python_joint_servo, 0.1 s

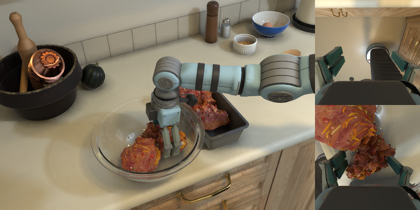R joints 49 41 37 22 -88 -29, 440 -563 951, 6 -11 -99, -5 -99 11, 107. L joints 67 0 45 0 -112 0, 553 211 1058, 0 0 -100, 0 -100 0, 120. Torso joints 446. Camera 642 3 1600, -24 -71 -66, -93 37 -6
right.servo_j([0.857, 0.710, 0.654, 0.379, -1.528, -0.499])
right.gripper.move(0.107)
left.servo_j([1.165, 0.000, 0.794, 0.000, -1.960, 0.000])
left.gripper.move(0.120)
torso.move(0.446)

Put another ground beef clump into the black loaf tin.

right.servo_j([0.845, 0.690, 0.630, 0.380, -1.499, -0.493])
right.gripper.move(0.103)
left.servo_j([1.172, -0.003, 0.778, -0.003, -1.951, 0.002])
